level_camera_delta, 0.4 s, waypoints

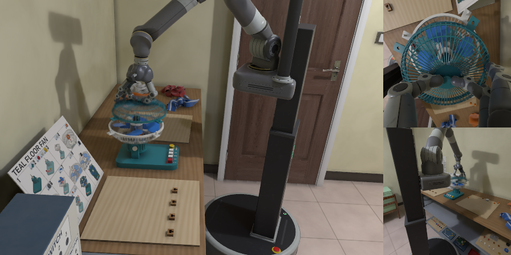R -204 527 1388, -5 100 3, -94 -6 34, 15, tips 0 -20 157, 30 97 176, 0 18 160, -30 97 176. Base. Camera 805, 2 42 91, 100 -6 0

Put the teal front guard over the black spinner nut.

R494509481499499500485t500512493i500499501m500481489r500500500 B500500500
